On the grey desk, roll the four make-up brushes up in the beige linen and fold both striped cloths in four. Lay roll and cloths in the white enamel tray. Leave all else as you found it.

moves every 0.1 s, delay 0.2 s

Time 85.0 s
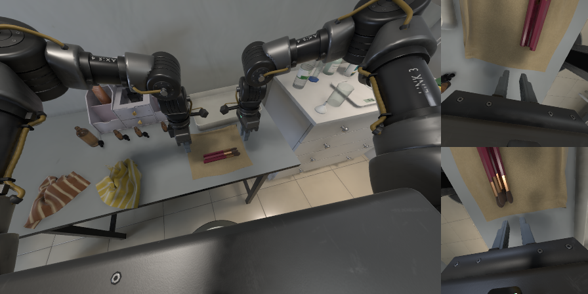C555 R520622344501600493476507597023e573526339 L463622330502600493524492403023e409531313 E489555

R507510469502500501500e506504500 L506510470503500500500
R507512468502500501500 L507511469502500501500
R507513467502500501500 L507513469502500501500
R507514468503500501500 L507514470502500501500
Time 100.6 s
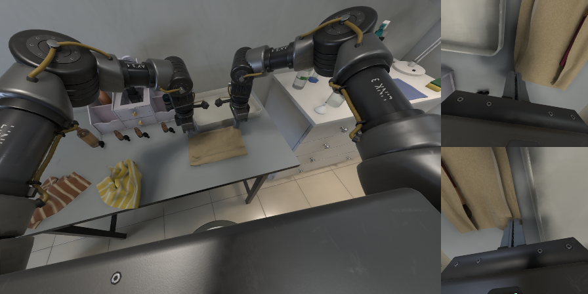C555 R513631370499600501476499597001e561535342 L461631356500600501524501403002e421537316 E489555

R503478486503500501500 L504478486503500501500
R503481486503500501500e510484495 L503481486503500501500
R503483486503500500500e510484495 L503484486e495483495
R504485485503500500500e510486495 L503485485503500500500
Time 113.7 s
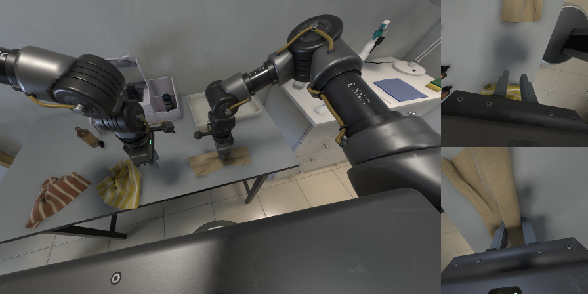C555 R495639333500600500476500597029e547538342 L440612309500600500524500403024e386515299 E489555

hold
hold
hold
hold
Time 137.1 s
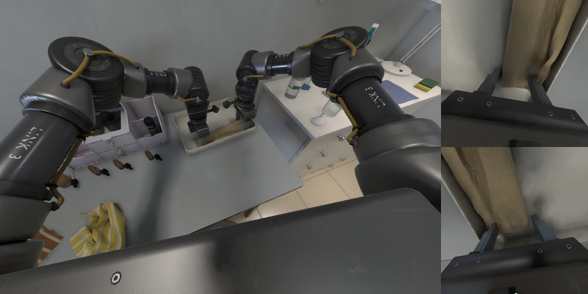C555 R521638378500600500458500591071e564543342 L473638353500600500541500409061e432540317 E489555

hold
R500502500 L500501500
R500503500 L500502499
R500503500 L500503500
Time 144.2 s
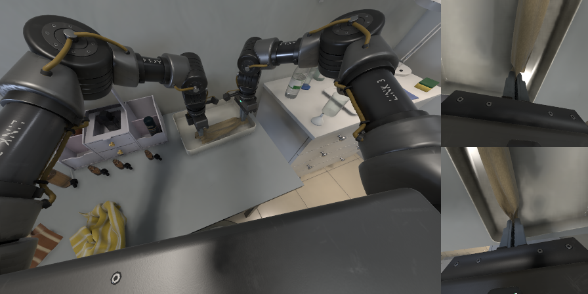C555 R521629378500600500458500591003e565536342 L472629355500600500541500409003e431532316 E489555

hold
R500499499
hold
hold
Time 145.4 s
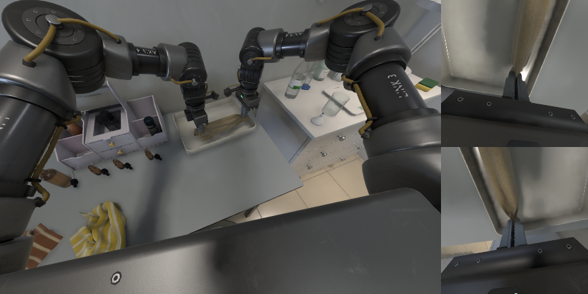C555 R522621377500600500458500591003e567532341 L473621354500600500541500409003e430528316 E489555

hold
hold
hold
hold
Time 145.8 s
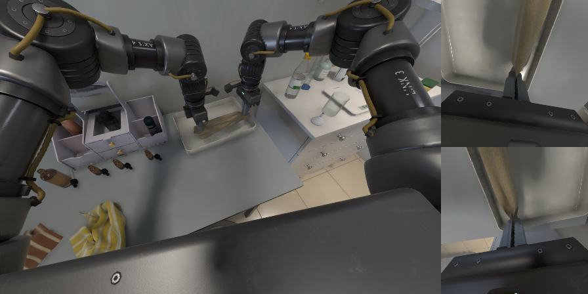C555 R522618376500600500458500591003e568529340 L473618354500600500541500409003e430525315 E489555

R500500499
hold
R500499498 L501498498
R503493494 L503493493
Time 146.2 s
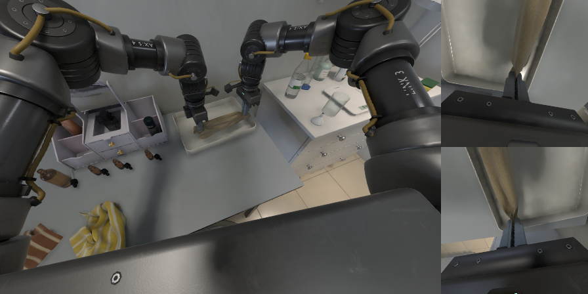C555 R522618376500600500458500591003e568529340 L473618354500600500541500409003e430525315 E489555

R505489490 L504489490
R504490492 L503491492
hold
L500500499
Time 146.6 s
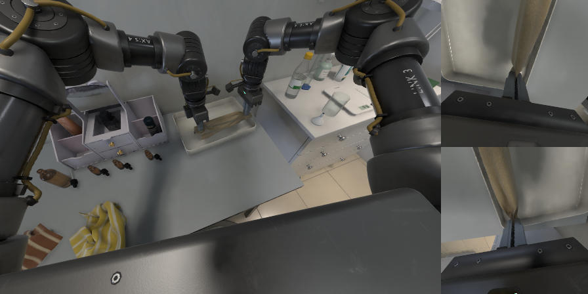C555 R523615373500600500458500591003e570527340 L474615351500600500541500409003e429523314 E489555

hold
hold
hold
R500500499
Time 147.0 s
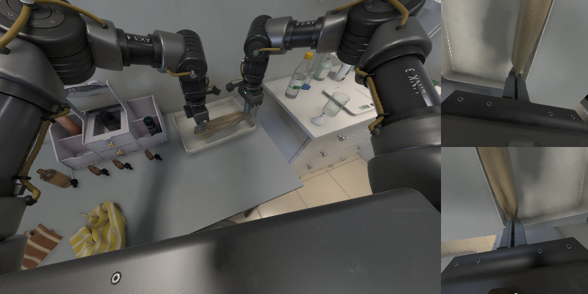C555 R523615373500600500458500591003e571527339 L474615350500600500541500409003e429523314 E489555

B494500500
B481500500
B464500499
R501496495 B451500499
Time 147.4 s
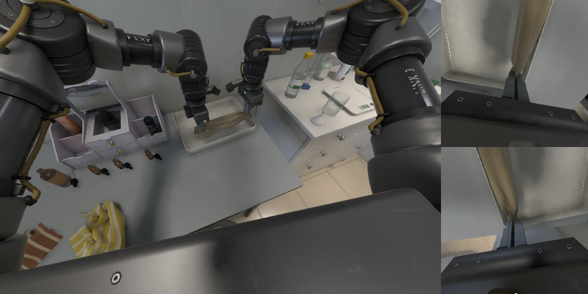C555 R523615373500600500458500591003e571527339 L474615350500600500541499409003e429523314 E489555

B444500498
B445500499
B452500499
B465500499
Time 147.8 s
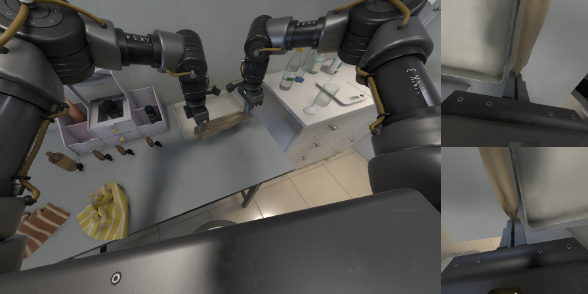C555 R523614373500600500458500591003e571527343 L474614350500600500541500409003e428523317 E489555

B483500499
hold
hold
hold
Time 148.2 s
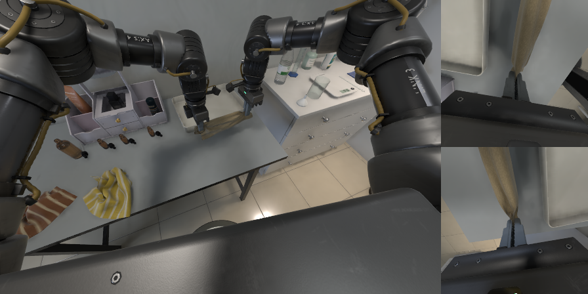C555 R523615373500600500458500591003e571527340 L474614351500600500541500409003e429523315 E489555

hold
hold
hold
hold
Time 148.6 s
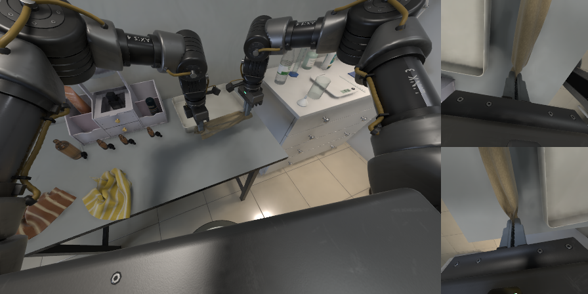C555 R523615373500600500458500591003e571527339 L474615351500600500541500409003e429523314 E489555

hold
R509501487e513493496 L509501486
R518502473e527489492 L519503472
R523504466 L523504465
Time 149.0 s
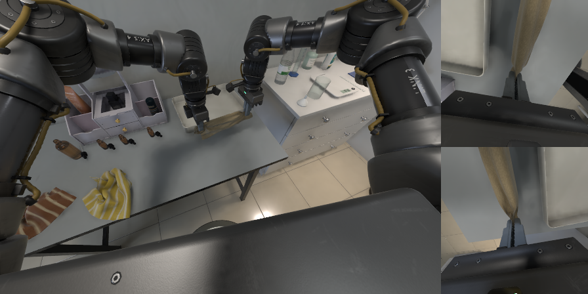C555 R523615373500600500458500591003e571527339 L474615350500600500542500409003e429523314 E489555

R522505467 L522504468
R518506471 L519506471500499500500
R515507474 L515508474
R513508476 L513509475
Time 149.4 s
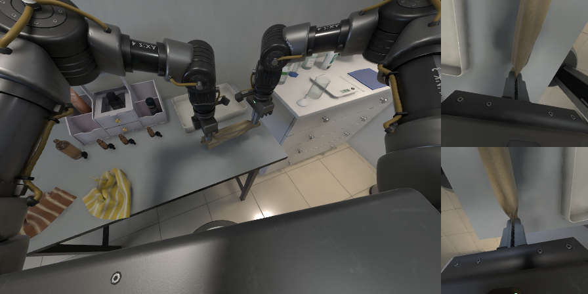C555 R532617360500600501458499591003e582525337 L483617338500600500542500409003e430523314 E489555

R512509476500499500500 L512510476
R511511477 L511511477
R509513479e511505497 L509512479e508506501
R507513484 L507513484
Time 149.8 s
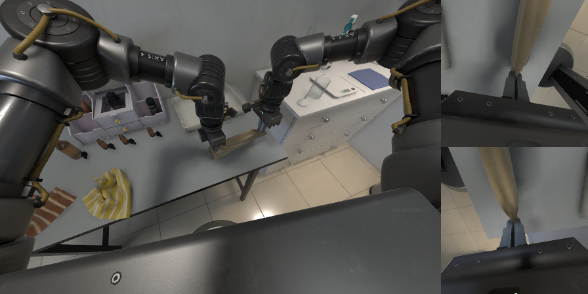C555 R537620350500600501458499591003e590527334 L489621328500600501542500409003e433526315 E489555

R505513489 L504513489
R502512495 L502512495
R500512500 L500512500
R498511503 L498512503
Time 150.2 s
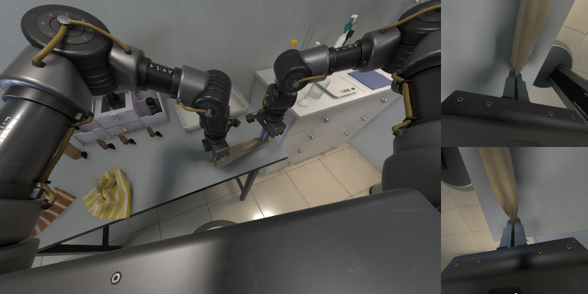C555 R540626344500600500457500591003e594529334 L491626322500600500542500409003e436529316 E489555

R497511505 L497511505
R497510506 L497510506
R497510506 L497510507
R497510507e498510503 L497510507
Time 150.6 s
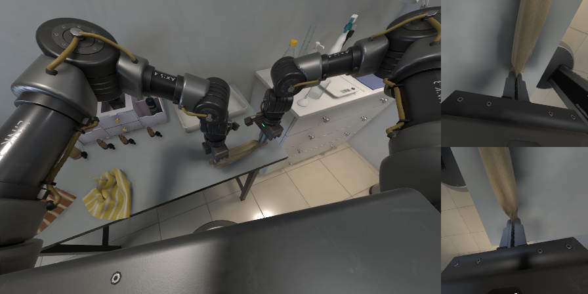C555 R539630346500600500458500591003e593533335 L491630323500600500542500409003e436533316 E489555

R496509507e497510503 L496509507
R496509508 L496508508
R495508509 L496508509
R495508510 L495508510
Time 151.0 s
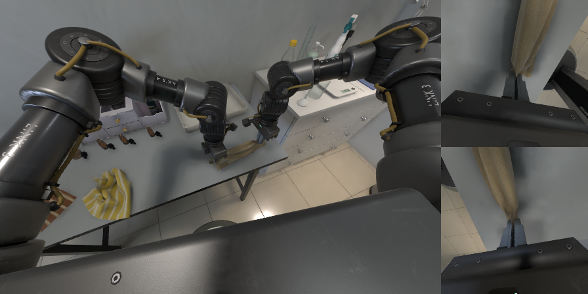C555 R538634348500600500457500590003e591537336 L489634326500600500542500409003e436536317 E489555

R495507510 L495508510
R497504507 L496505506
hold
hold
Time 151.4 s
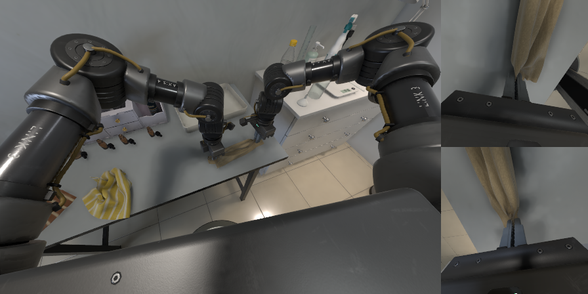C555 R536637352500600500457500591003e588539337 L488637330500600500542500409003e435538317 E489555

hold
L500500500
hold
R500500500500500500510 L500500500500500500510
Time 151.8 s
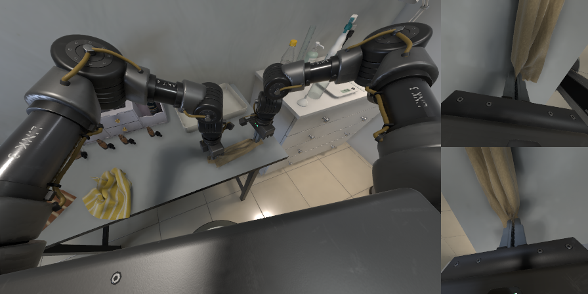C555 R536637353500600500457500590003e588539338 L487638330500600500542500409003e435539317 E489555

R500500500500500500506 L500500500500500500507
hold
hold
hold
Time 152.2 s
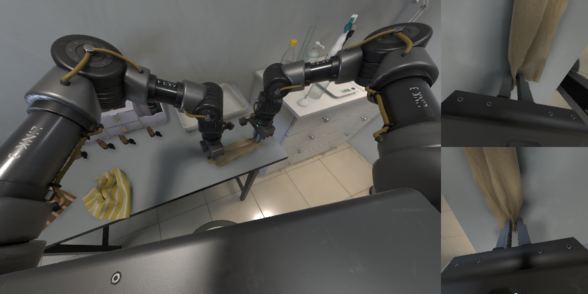C555 R536637353500600500457500591012e588539338 L487638330500600500542500409013e435539317 E489555

L500500499500500500497
hold
L500500500500500500497
hold
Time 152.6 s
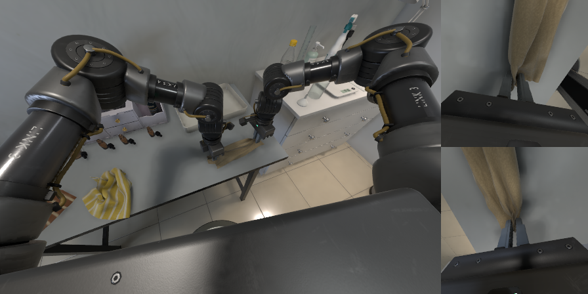C555 R536638353500600500457500591009e588539338 L487638330500600500542500409010e435539317 E489555

hold
hold
hold
hold
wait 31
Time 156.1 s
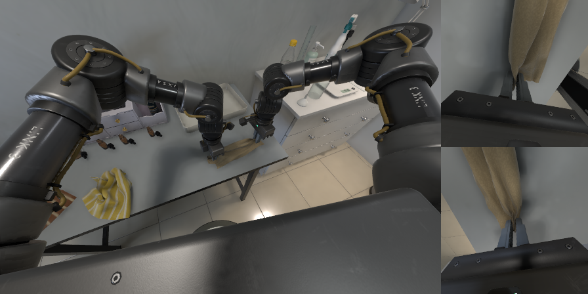C555 R536638353500600500457500590009e588539338 L487638330500600500542500409009e435539317 E489555

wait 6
R500500500500500500509 L500499500500500500509
hold
hold
hold
R500497499 L500498499
R501493499 L499493499
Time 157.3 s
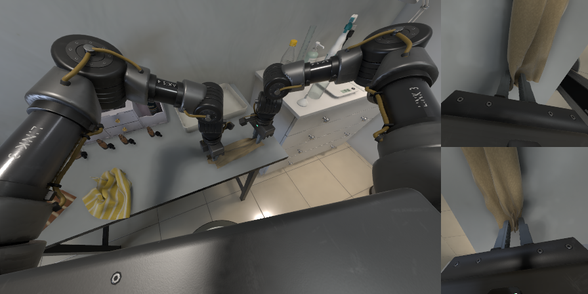C555 R536638353500600500457500590018e588540338 L487637330500600500542500409018e435539317 E489555

R501488499 L499488499
R501485499 L499485498
R502485498 L501486496
R504488497 L504488495e503488498
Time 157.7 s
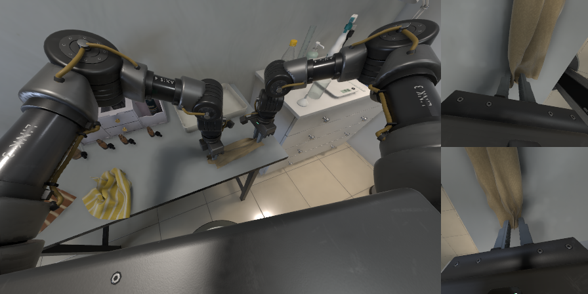C555 R537634353500600500457500591018e589538337 L487634330500600500542500409018e434537317 E489555

R505490496 L508490492
R506492494 L512491489
R507493492500500500508 L516492486500500500508
R508493491 L518494483
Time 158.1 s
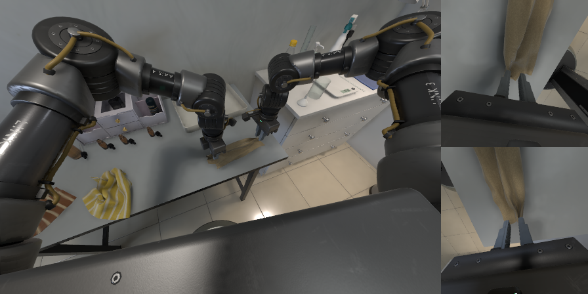C555 R538630351500600500457500590018e591535336 L489630327500600500542500409018e435533316 E489555

R507495492 L516496485
hold
hold
hold
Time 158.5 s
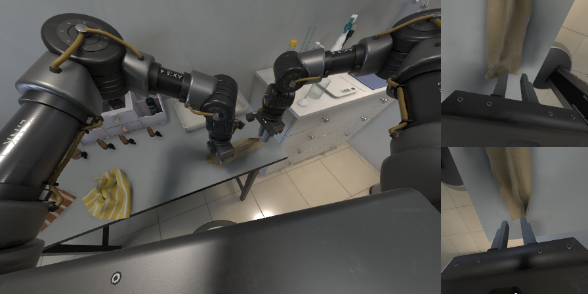C555 R541627348500600501457499590026e594533334 L495627322500600500542500409026e440532316 E489555

L500500500
hold
hold
hold
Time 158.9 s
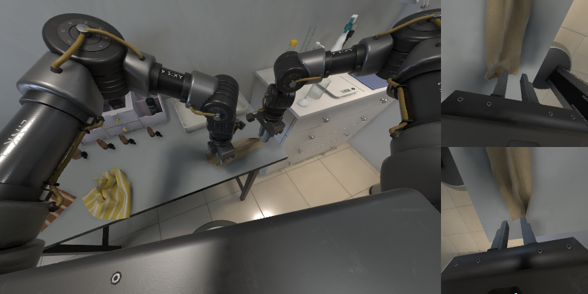C555 R541627348500600500457500590026e595533334 L496627321500600500542500409026e441532315 E489555

hold
R503507500 L498508496
R505515500500501500494 L496516493500500500494
R506519500 L496519493
R504517500 L496517495
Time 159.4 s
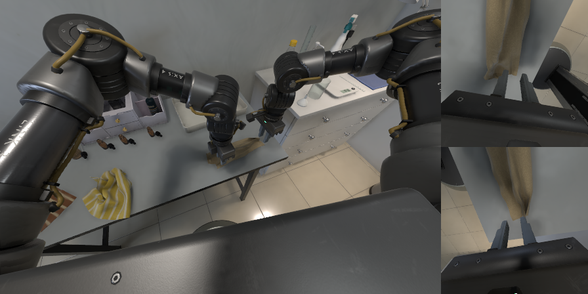C555 R541628348500600500457500590026e595534334 L496628321500600500542500409026e441532316 E489555

R502513500 L498514497
R501511500 L499511498
R500510500 L500510499
R500509500e495503502 L500509500
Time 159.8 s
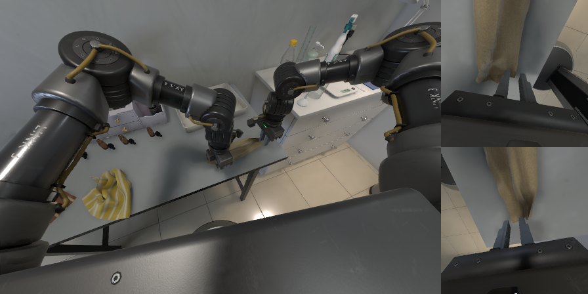C555 R543635348500600500458500591020e596539334 L494635319500600500542500409020e440538316 E489555

R500508500 L500508501
R499505500 L500505500
R500503499 L500503499
hold
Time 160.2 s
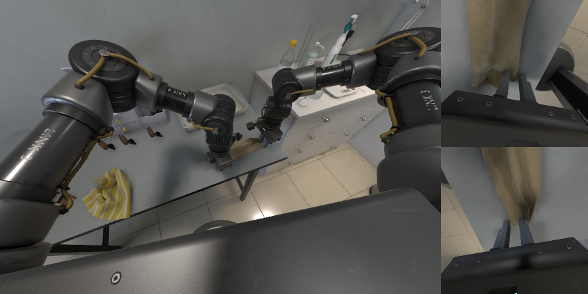C555 R543639348500600500458500591020e595541335 L494640319500600500542500409020e441541317 E489555

hold
hold
R499501501499500500495 L499502501499500500494
R499501502499500500490 L499502502499500500490
R499501502 L498502502
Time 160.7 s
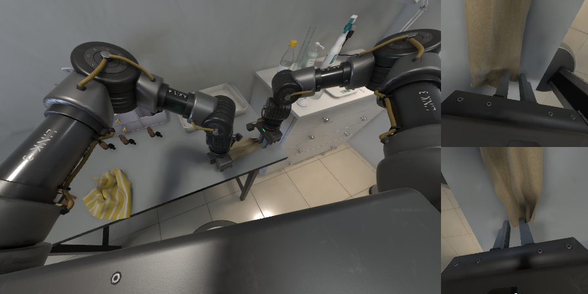C555 R543640348500600500458500591020e595541335 L494640319500600501542501409020e441541317 E489555

R499501503500500500488 L498502503499500500488
R499501503 L498502502
R499501503 L498502502
R499501503 L498502503500500500500
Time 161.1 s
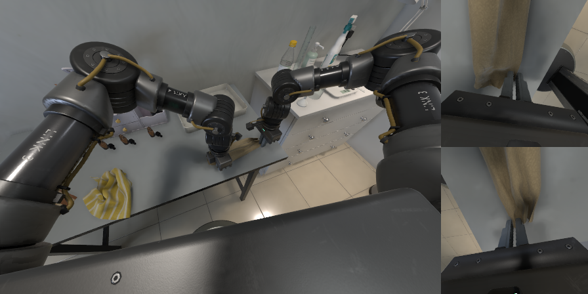C555 R543640349500600500458500591007e594541336 L494640320500600500542500409007e441541317 E489555

R498501503 L498502503
hold
hold
hold
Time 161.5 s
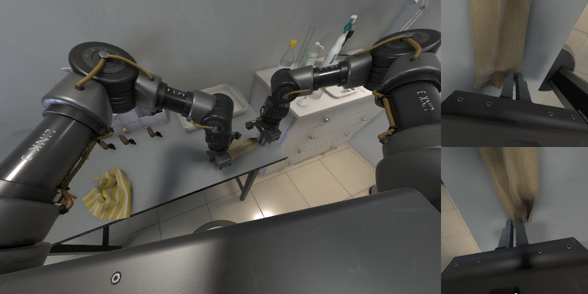C555 R542640350500600500458500591007e594541336 L494640321500600500542500409007e440541317 E489555

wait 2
R501493499 L499495501
R501485498 L499487501
R500481497500500500495 L499481500500500500495e498483498
R499481497 L498480499e497483498
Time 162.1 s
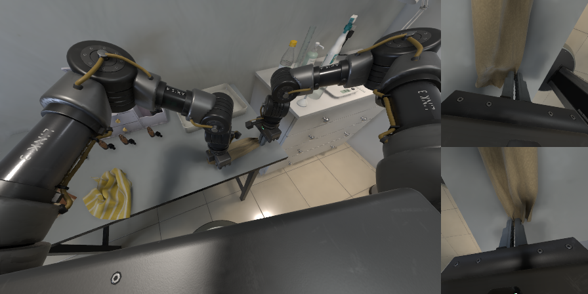C555 R542638350500600500458500591004e594541336 L493639321500600500542500409005e440541317 E489555

R499481498 L497481500e496484498
R499482500 L496483502
R499489500 L497489502
R499496500
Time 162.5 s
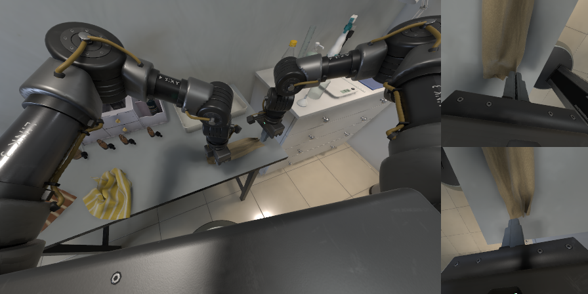C555 R542630349500600500458500591000e595536335 L492631321500600500542500409002e438534316 E489555

hold
R500500500 L500500500
hold
hold
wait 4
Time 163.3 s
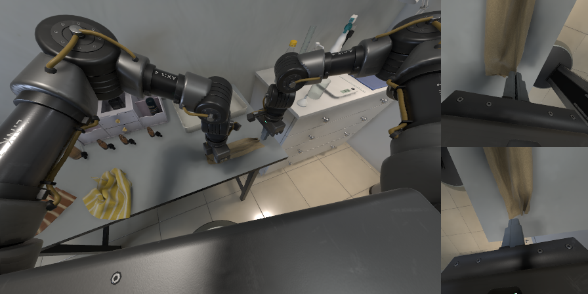C555 R542629349500600500458500591000e595534334 L492629321500600500542500409002e437532316 E489555

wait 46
R499504500500500500510
R499508500500500500516
R499511499
R499511500500500500524
R498510500
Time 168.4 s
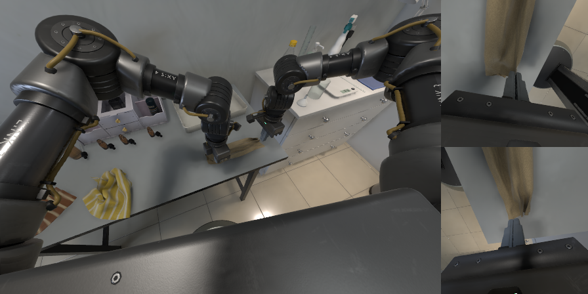C555 R542631349500600500458500591007e595535334 L492629321500600500542500409002e437532316 E489555

R499510500
R499509499
R500509499
R500509500
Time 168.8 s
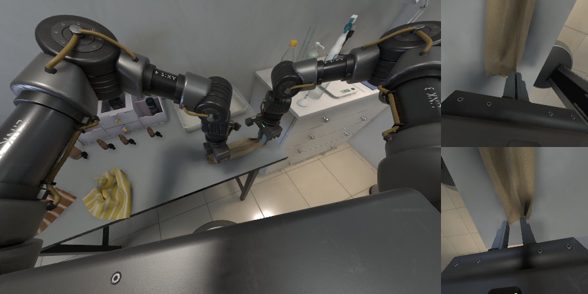C555 R541635349500600499458500591024e594538335 L492629321500600500542500409002e437532316 E489555

R500509500
R500508500
R500507500
R500504500501499500500
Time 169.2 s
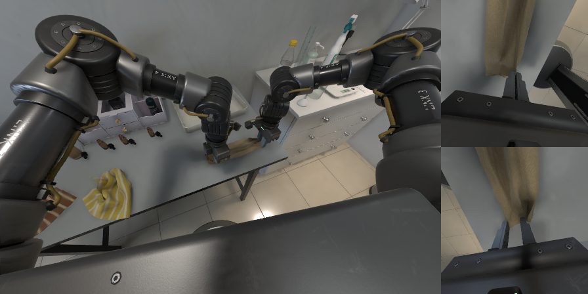C555 R541639349500600499458501591024e593541336 L492629321500600500542500409002e437532316 E489555

R500502500
R500502500500500500500
hold
hold
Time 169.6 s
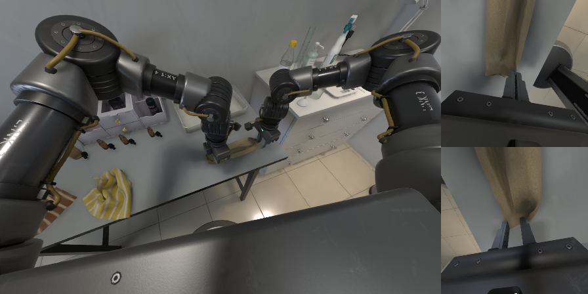C555 R541640349500600500458500591024e593542336 L492629321500600500542500409002e437532316 E489555

hold
R500502500500500500496
hold
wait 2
R501502499499500499496
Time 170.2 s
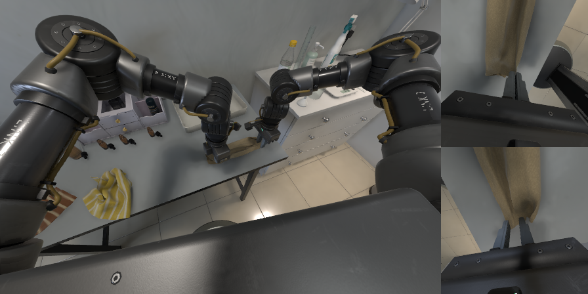C555 R541640349499600501458499591020e594542336 L492629321500600500542500409002e437532316 E489555

hold
hold
R500502500500500500495
hold
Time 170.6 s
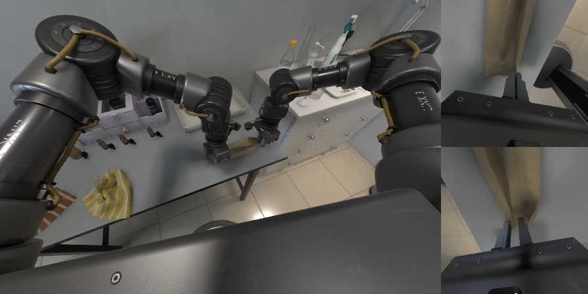C555 R541640349500600500458500591016e593542336 L492629321500600500542500409002e437532316 E489555

hold
R501502499500500500497
hold
hold
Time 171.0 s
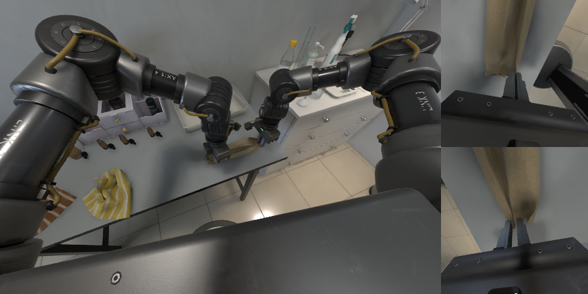C555 R541640349500600500458499591007e593542336 L492629321500600500542500409002e437532316 E489555

R501502499499500499497
hold
R500502500500500500505
R500502500500500500495
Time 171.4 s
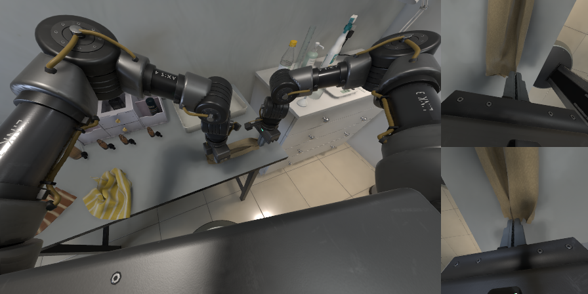C555 R541640349500600500458500591002e594542336 L492629321500600500542500409002e437532316 E489555

hold
hold
hold
hold
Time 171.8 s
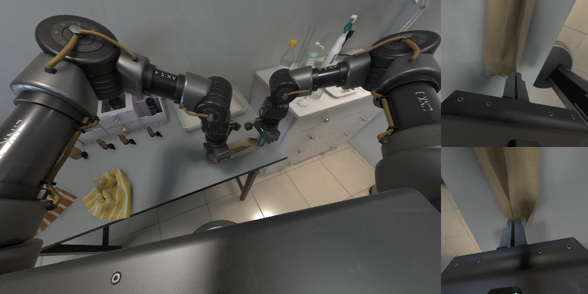C555 R541640349500600500458500591002e593542336 L492629321500600500542500409002e437532316 E489555

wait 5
R500494500 L499498501
R500485500 L499496502
R500480500 L498494503
R500479499 L497493503
R500480500e501483497 L497491504
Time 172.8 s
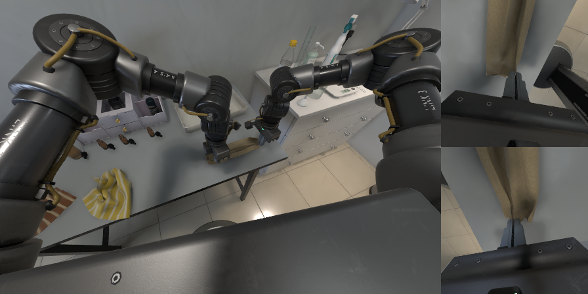C555 R541637349500600500458500591002e594540335 L492628321500600500542500409002e437531316 E489555

R499480501 L496490505
R498480502 L495489506
R497480502 L495488506
R496482503 L495488507
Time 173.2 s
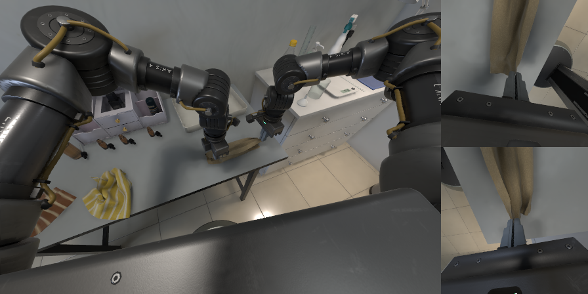C555 R541629349500600500458500591002e594534334 L490624323500600500542500409002e436529315 E489555

R496484504 L495489508
R496487506 L494490509
R496488508 L493491510
R494489510 L493492511
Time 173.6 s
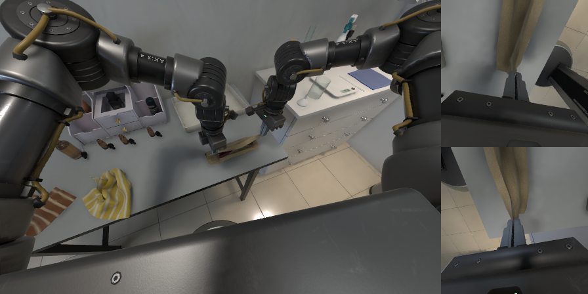C555 R540621350500600500458500591002e594529334 L488620326500600500542500409002e433526315 E489555

R493490512e489487501 L493493512
R492491514e485483501 L493493514
R492492515 L493494514
R495495510 L496496508
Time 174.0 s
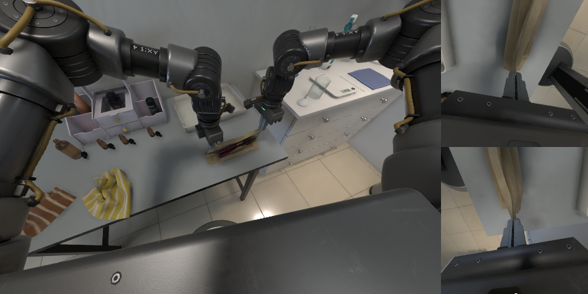C555 R538617354500600500458500591002e591526334 L486616330500600500542500409002e431524314 E489555

hold
L500500500
L500500500
hold
